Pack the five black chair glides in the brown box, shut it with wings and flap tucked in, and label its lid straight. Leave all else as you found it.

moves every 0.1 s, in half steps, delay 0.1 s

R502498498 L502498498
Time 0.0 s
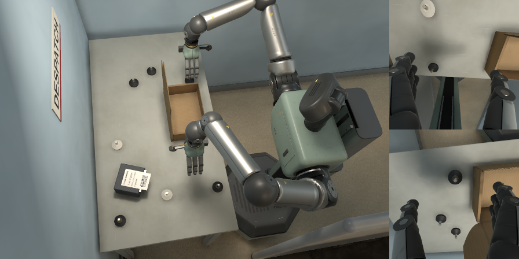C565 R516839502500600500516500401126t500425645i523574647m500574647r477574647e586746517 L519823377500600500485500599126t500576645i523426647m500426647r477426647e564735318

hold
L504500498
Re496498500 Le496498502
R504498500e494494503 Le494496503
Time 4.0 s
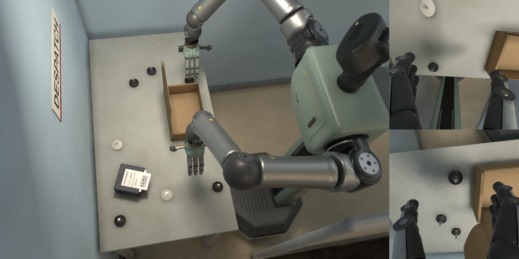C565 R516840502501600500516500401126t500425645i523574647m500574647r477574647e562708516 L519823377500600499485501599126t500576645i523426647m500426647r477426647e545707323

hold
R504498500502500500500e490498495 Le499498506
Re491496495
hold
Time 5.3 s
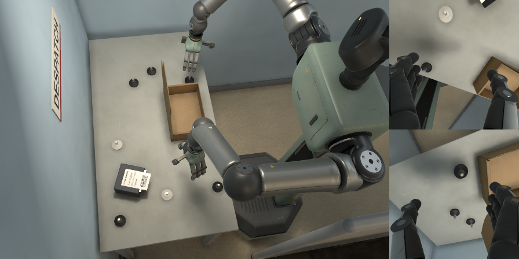C565 R516834511487599498483496402115t500432645i523565647m500565647r477565647e581711528 L514823367487599498436493576114t500567645i523435647m500435647r477435647e546709311

R477466536487554517500t500508500i500489500m500489500r500489500 L471500450512422527500t500492500i500511500m500511500r500511500e510512459
R467462533483562518500t500506499i500489499m500489499r500489499e578594517 L467500447517416533500t500494500i500511500m500511500r500511500
R458458530479564516500t500506499i500489499m500489499r500489499e547574504 L465500445521412538500t500494500i500511500m500511500r500511500
R454456522477566516500t500506500i500489500m500489500r500489500e520532500 L461498447526410542500t500493500i500510500m500510500r500510500
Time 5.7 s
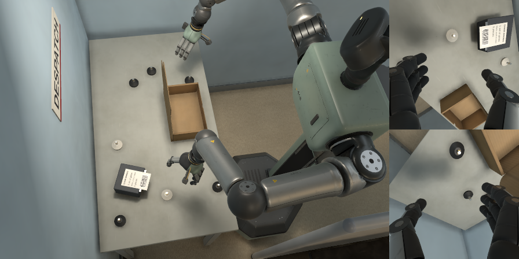C565 R509827519473596495444480419093t500441645i523552647m500552647r477552647e598730532 L506823356467594495408469525093t500559646i523448647m500448647r477448647e549713301

R443454511477564516500t500508499i500495500m500495500r500495500e496504498 L457498450530414545500t500492500i500504500m500504500r500504500
R440456501475560514500t500509499i500496500m500496500r500496500e480490498 L456496456533418549500t500491499i500504500m500504500r500504500
R439458493475556514500t500510500i500498500m500498500r500498500e474476498 L459494464535424551500t500491499
R447464491477552512500t500504500i500495500m500495500r500495500e476494496 L463494471537430549500t500496500i500504500m500504500r500504500
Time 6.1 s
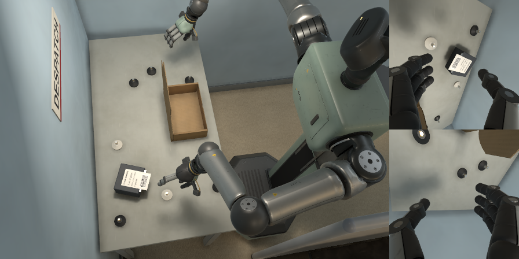C565 R497819521461592494420463452079t500448645i523545646m500545646r477545646e597730532 L497822347445583487424444467080t500552646i523455647m500455647r477455647e551719296

R449464487477548510500t500499500i500499500m500499500r500499500 L466490477539436549500t500501500i500501500m500501500r500501500
R446464475473548510500t500501500 L466488481543436552500t500499500
R447468467471550511500t500501500i500501500m500501500r500501500 L466486483549436556500t500499500i500501500m500501500r500501500
R444466461471550511500t500513500i500494500m500494500r500494500 L471484485557436557500t500487499i500507499m500507499r500507499
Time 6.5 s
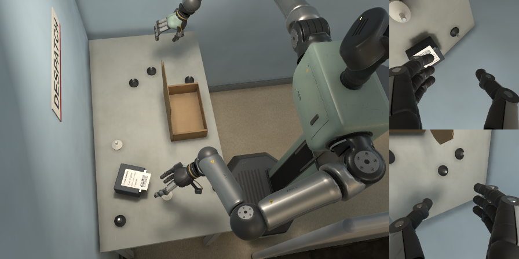C565 R483811518451587493413450499074t500451645i523542646m500542646r477542646e592738529 L487820341425561475483445418074t500549645i523457647m500457647r477457647e554736294

R446466457471548511500t500502500i500501500m500501500r500501500 L477480486561440555500t500499500i500500499m500500499r500500499
R449470450469546509500t500502500i500499500m500499500r500499500 L485478487565446552500t500497500i500501500m500501500r500501500
R453472446467546509500i500503500m500503500r500503500 L491476487569448552500t500502500i500496500m500496500r500496500
R457474442467546509500 L495476484573450552500
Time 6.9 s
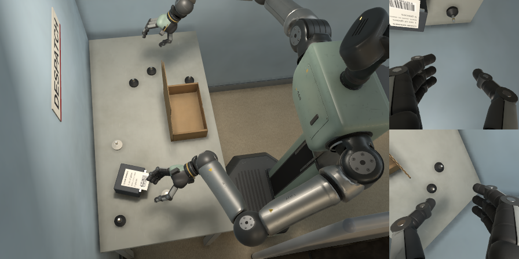C565 R471804508443582493424450541068t500456645i523541646m500541646r477541646e585750523 L482815338417543464537493407067t500544645i523459646m500459646r477459646e559746291

R460474439469544509500 L499476484575454550500
R464476435469542509500 L502476482579458549500
R468478431466542507500 L506476477581458547500
R473480428466540507500 L508476477580460545500
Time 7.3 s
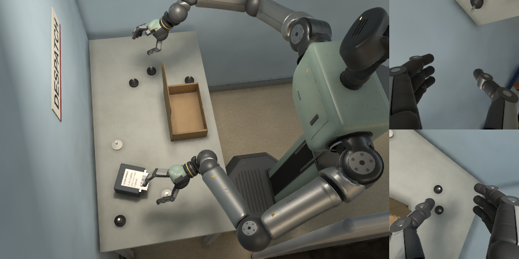C565 R463800497436577494443458570069t500455645i523543646m500543646r477543646e580757518 L481811335417536458555550433069t500544645i523457646m500457646r477457646e560746288

R477484428466538507500 L510478475580460545500
R483486425468536507500 L510478475580460545500
R487486425468534507500 L510478473580460545500
R493490422468532507500 L511478471582460545500
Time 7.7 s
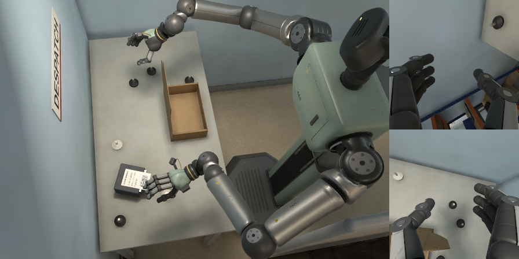C565 R456796480431572495472479594069t500455645i523543646m500543646r477543646e574769506 L483806329419536454539592503070t500544645i523457646m500457646r477457646e564744282

R497492420468532507500e490560433 L513480469582460543500
R503492419468530507500e494574410 L513480467580460543500
R507494419468530505500e501576400 L513480467580458543500
R509494421470528505500e507568399 L511480467580456543500
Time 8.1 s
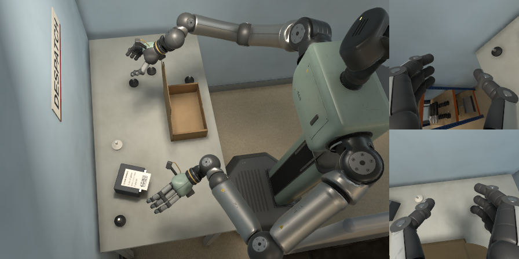C565 R455795465427568495492500600070t500455645i523543646m500543646r477543646e573779494 L485802324420538453504581558070t500544645i523457646m500457646r477457646e567744277

R511496421470528505500e516558404 L513482467580456545500
R515498422470526505500e525550417 L513482467578456545500
R517498426472526504500e529536437 L511482467576456543500e513512493
R520498432474524504500e526526455 L511484469576454543500e503516506
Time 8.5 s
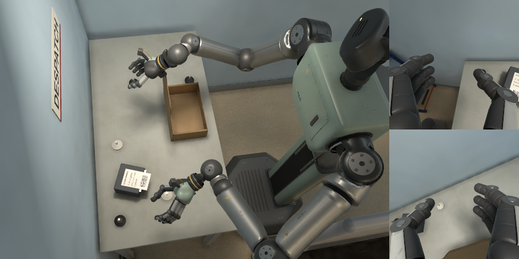C565 R457795446423564495515525596070t500455645i523543646m500543646r477543646e578795470 L487798316423542452456521588070t500544645i523457646m500457646r477457646e572745272

R517498440476520504500e522516474 L511484469570456542500e499514508
R512498459482514504500e511506489 L508488477553466533500
R508498473488510501500e504502496 L505492486536476523500
R505498488e498500500 L503494494519486512500
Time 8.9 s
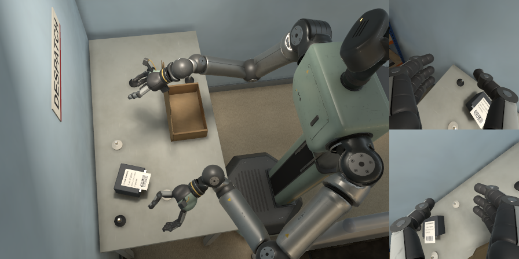C565 R460795435422562496526539588070t500455645i523543646m500543646r477543646e582797466 L489796310425545451436471571070t500544645i523457646m500457646r477457646e572747273

Re498500502
R502498502500500502500
hold
R502496500
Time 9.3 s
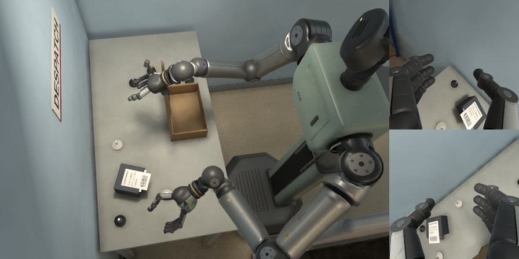C565 R460795434421561496528541587070t500455645i523543646m500543646r477543646e582797466 L489795309426545451434461564070t500544645i523457646m500457646r477457646e572747273

hold
hold
L506498503
R504496500 L508496503
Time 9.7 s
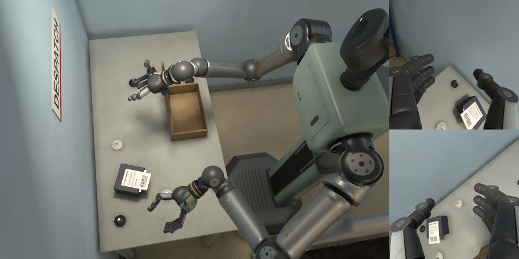C565 R460795434421561496528541587070t500455645i523543646m500543646r477543646e582797466 L489795309426545451434462565070t500544645i523457646m500457646r477457646e572747273

hold
hold
hold
B501498500
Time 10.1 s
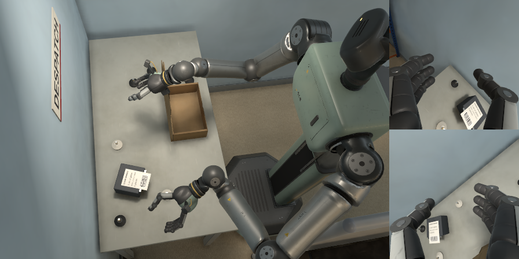C565 R460795434421561496528541587070t500455645i523543646m500543646r477543646e582797466 L489795309426545451434462565070t500544645i523457646m500457646r477457646e572745273

B503492500
B507482500
B512472501
B516462501
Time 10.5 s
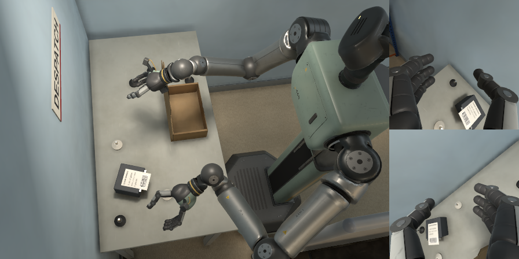C565 R458794437421561496527541587070t500455645i523543646m500543646r477543646e580797469 L487795312425545451434461564070t500544645i523457646m500457646r477457646e570746276

B519454501
B521448501
B523444501
B525440501
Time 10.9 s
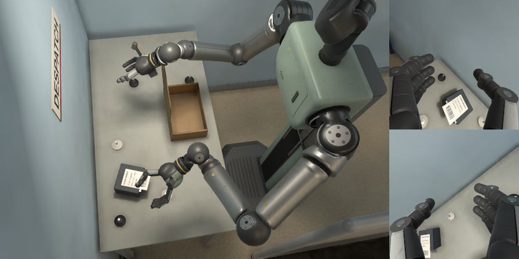C565 R444795460421561496527541587070t500455645i523543646m500543646r477543646e565797492 L473795335426545450434462564070t500544645i523457646m500457646r477457646e556746299

B526439501
B525439501
B524440501
B523443501
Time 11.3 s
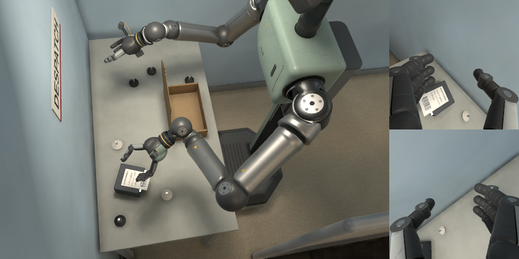C565 R430795481421561495527541587070t500455645i523543646m500543646r477543646e554797511 L460795356426545450434462564070t500544645i523457646m500457646r477457646e545746317

B522448501
B519455501
B515463501
B511472500
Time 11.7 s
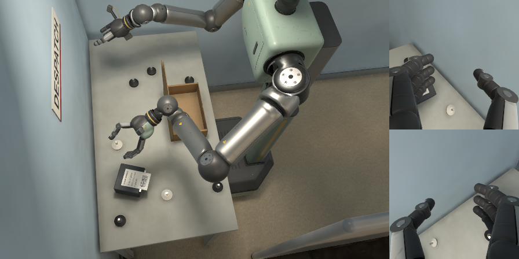C565 R417795502421561495527541587070t500455645i523543646m500543646r477543646e538797535 L447795378426545450433462564070t500544645i523457646m500457646r477457646e530745342

B508482500
B504492500
hold
hold
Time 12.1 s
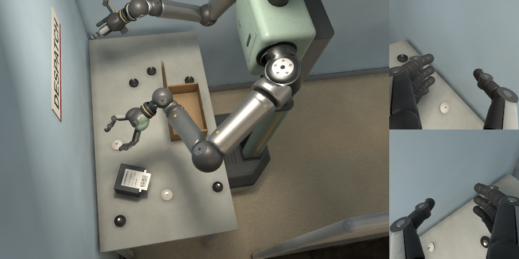C565 R414795506421561495527541587070t500455645i523543646m500543646r477543646e535797540 L444795382426545450433462564070t500544645i523457646m500457646r477457646e527745346

hold
hold
hold
hold
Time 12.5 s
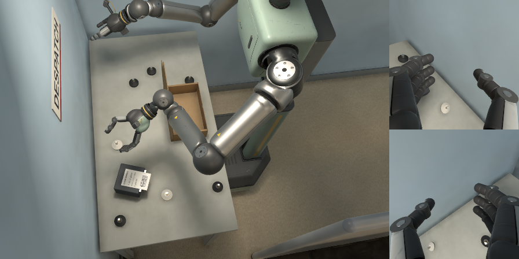C565 R414795506421561495527541587070t500455645i523543646m500543646r477543646e535797539 L445795382426545450433462564070t500544645i523457646m500457646r477457646e527745346

hold
hold
hold
R516516497504496498500t500501500i500499500m500499500r500499500e509506491
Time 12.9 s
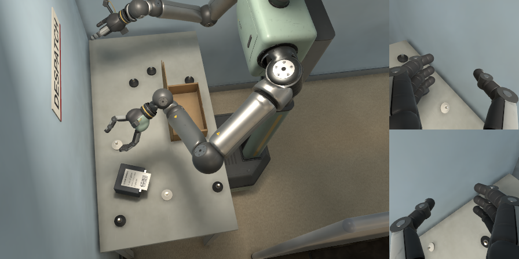C565 R414795506421561495527541587070t500455645i523543646m500543646r477543646e535797539 L445795382426545450433462564070t500544645i523457646m500457646r477457646e527745346

R530540493509490493500t500505500i500495500m500495500r500495500e525512486
R545562488515482487500t500508500i500492500m500492500r500492500e535514485
R555578485518478482500t500511500i500489500m500489500r500489500
R559586483518476480500t500504500i500498500m500498500r500498500
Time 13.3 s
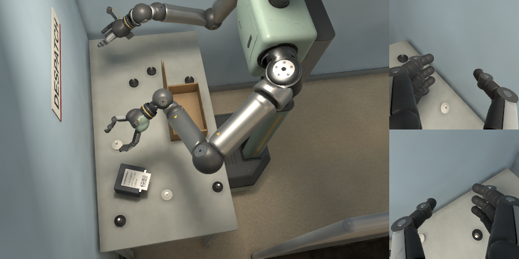C565 R421805504426567493521532592060t500460645i523538646m500538646r477538646e541799537 L445795382426545450433462564070t500544645i523457646m500457646r477457646e527745346

R561590483518474478500t500505499i500498500m500498500r500498500
R561592483518474478500t500501500i500499500m500499500r500499500
R559590483518474478500t500504500i500495500m500495500r500495500e520506498
R557588485518474476500t500505500
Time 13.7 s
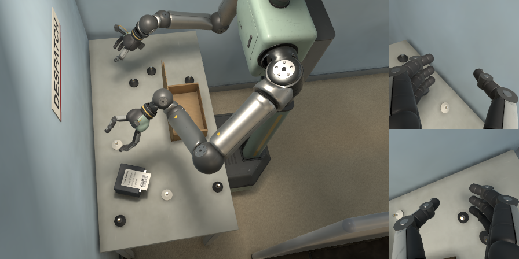C565 R436828499441580490504515599051t500465645i523534647m500534647r477534647e550802535 L445795382426545450433462564070t500544645i523457646m500457646r477457646e527746346

R557586487518474476500t500501500i500499500m500499500r500499500
R557584487518476478500t500506499i500497500m500497500r500497500
R553576489516476480500t500501500i500499500m500499500r500499500
R543562492511480483500t500503500i500498500m500498500r500498500
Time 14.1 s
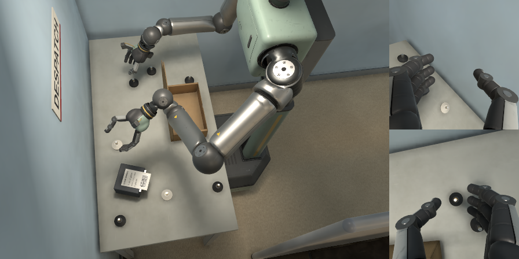C565 R446844497455589492489503599045t500468645i523531647m500531647r477531647e553803535 L445795382426545450433462564070t500544645i523457646m500457646r477457646e527746346

R532542493507486487500t500508498i500496499m500496499r500496499
R518520496t500502500i500499500m500499500r500499500
Rt500499500
R502500502
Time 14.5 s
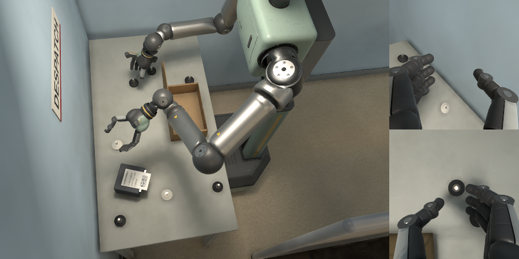C565 R452852495463592493481500598038t500473644i523528646m500528646r477528646e554803535 L445795382426545450433462564070t500544645i523457646m500457646r477457646e527746346

Rt500497501
R500500502t500501501i500499500m500499500r500499500
R496510502t500504500i500495500m500495500r500495500e485496509
R490524503t500505500e478492518
R486538503t500505500i500495500m500495500r500495500e474490520
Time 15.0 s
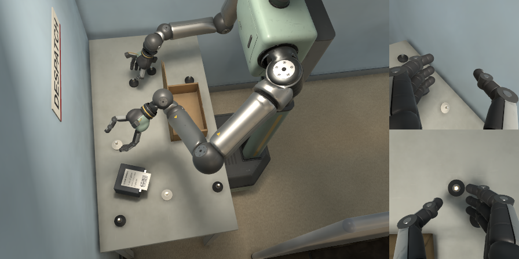C565 R452853496463593493481500598039t500471645i523528646m500528646r477528646e553803536 L445795382426545450433462564070t500544645i523457646m500457646r477457646e527746346

R484546501t500505500i500495500m500495500r500495500
R484544501t500505500i500495500m500495500r500495500
R488536501t500505500i500495500m500495500r500495500
R490526501t500505500i500495500m500495500r500495500
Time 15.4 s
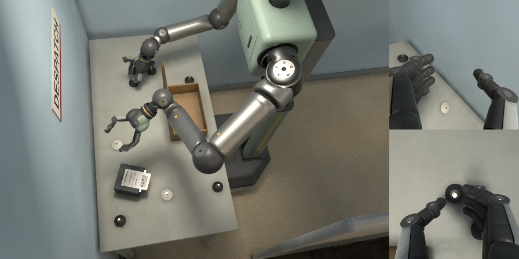C565 R448864496463593493481500598026t500477645i523521646m500521646r477521646e548801540 L445795382426545450433462564070t500544645i523457646m500457646r477457646e527745346

R494518499t500505500i500495500m500495500r500495500
R498510498t500505500i500495500m500495500r500495500
Rt500505500i500495500m500495500r500495500
Rt500505500i500495500m500495500r500495500
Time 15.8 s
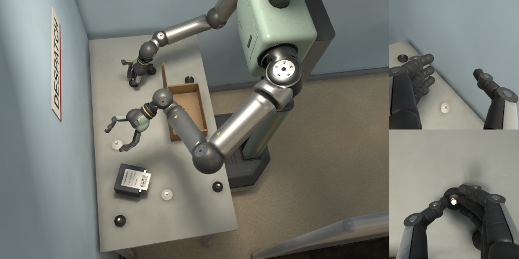C565 R446868496463592493481500598016t500482645i523516647m500516647r477516647e546800540 L445795382426545450433462564070t500544645i523457646m500457646r477457646e527745346

Rt500505500i500495500m500495500r500495500
Rt500502500i500499500m500499500r500499500
Rt500503498i500499499m500498499r500499499 L504500500t500498500i500502500m500502500r500502500
R502492500t500508496i500497498m500496498r500497498 L505514490498502496500t500495500i500506500m500506500r500506500
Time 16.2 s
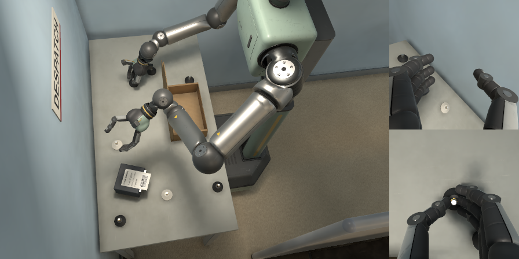C565 R446867496463592493481500598009t500486645i523511647m500512647r477511647e546800540 L445795382426545450433462564070t500544645i523457646m500457646r477457646e527745346

R502484502t500512495i500494498m500493497r500494498 L506530477495504492500t500491500i500509500m500509500r500509500
R502468502 L509550461491504487500t500489500i500511500m500511500r500511500
R506454503500500502500t500508497m500491497 L510560451486506483500t500498500i500501500m500501500r500501500
R518438518501502508500m500489496e526502516 L511568443488508479500t500499500i500500501m500500501r500500501e600592495
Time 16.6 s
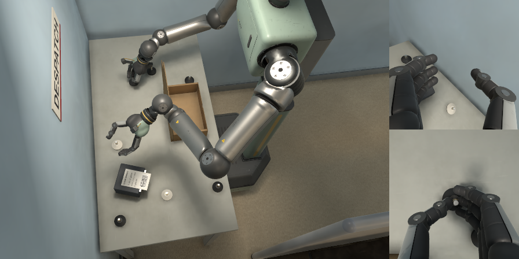C565 R446864496463592493481500598006t500490643i523507645m500514647r477507645e547801539 L445802377428548450433468567056t500538645i523464646m500464646r477464646e536757345

R534426539503506514500i500499500m500488496r500499500 L509572439490508475500t500498500i500502500m500502500r500502500e603586505
R551432556503504516500i500499500r500499500 L510570437492510475500t500495500i500505500m500505500r500505500e596578518
R564446561501502516500 L509566439496510476500
R575458558501500514500 L508564435502510476500t500499500i500501500m500501500r500501500
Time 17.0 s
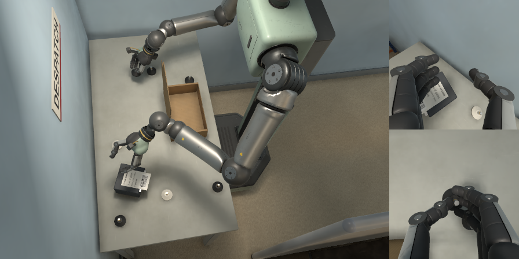C565 R454849505453588495483497599006t500491643i523505644m500514647r477505644e562800550 L446819362435557450433488573049t500535645i523468647m500468647r477468647e561778347

R589468550501498512500 L506564429504512474500t500494499i500503500m500503500r500503500e561562549
R599476533501496510500 L509562423508512473500t500498500i500502500m500502500r500502500e541552553
R608482514501494508500m500487495 L509562419510514475500t500496499e518538547
R603490485501490506500 L509558417512514475500t500492498i500504499m500504499r500504499e493524537
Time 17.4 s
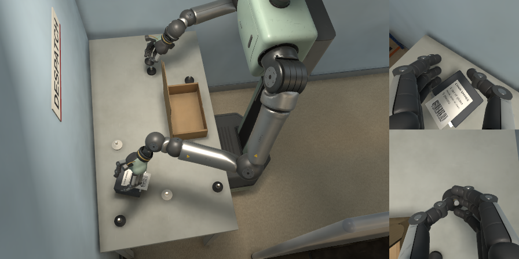C565 R471842513446584495482494598006t500491643i523505644m500514647r477505644e577792565 L447832349442569456437498578043t500531645i523470647m500470647r477470647e570787355

R596498455500486504500 L509558417514516473500t500499500i500501500m500501500r500501500e470512527
R582502434500486500500 L507554419516516474500t500501500e453496514
R567504420500488496500 L507554423516514476500e444482499
R550506407498488496500 L507542439513512483500r500499500
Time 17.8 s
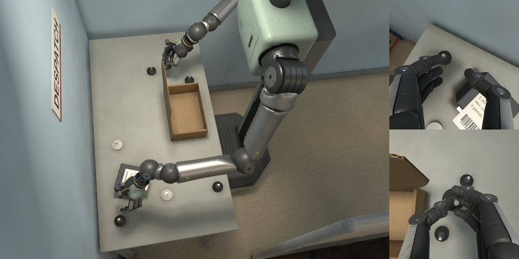C565 R492841505445583490473494596006t500491643i523505644m500514647r477505644e581782578 L449845331453583469447501585038t500528644i523472646m500472646r477472646e565790360

R541506398497488494500 L506528455509508487500
R533504397497488494500 L506514475505504493500
R527504395499488494500 L503504492502502498500
R519504396499488494500
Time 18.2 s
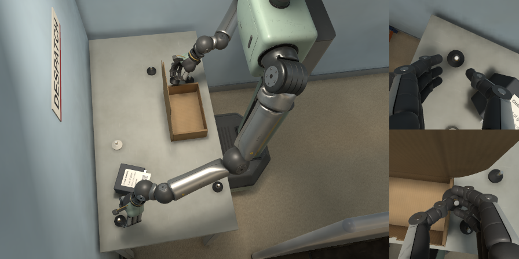C565 R501843483450585483464497593006t500491643i523505644m500514647r477505644e576793564 L450853321460589479452499588041t500530644i523472646m500472646r477471646e557786359

R515502396497490492500
R510500415497492494500e457528422
R508496437e463516441
R505496467500496498500e479508466
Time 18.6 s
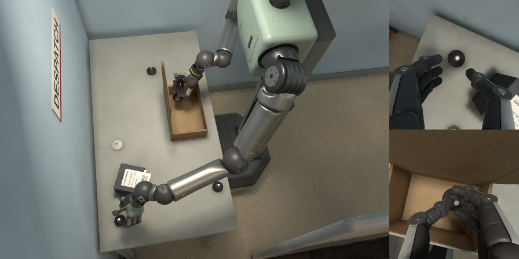C565 R504844460455587479457500590006t500491643i523505644m500514647r477505644e565802542 L450853320460589479453499588041t500530644i523472646m500472646r477471646e557786359

R505496488
Rt500506499m500486495
hold
hold
